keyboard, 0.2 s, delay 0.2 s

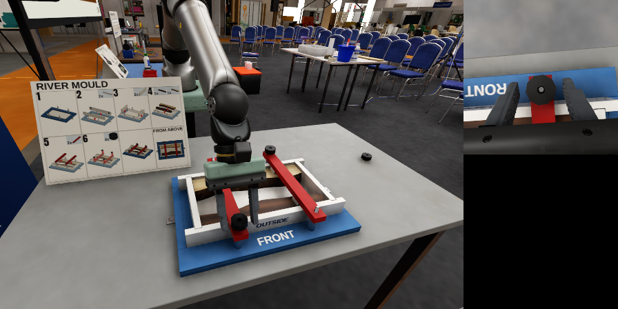R 24 340 297, 12 89 -43, -96 0 -28, 52. Base. Camera 437, 1 53 85, 100 -3 0

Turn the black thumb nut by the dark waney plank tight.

> s2 q23 x40
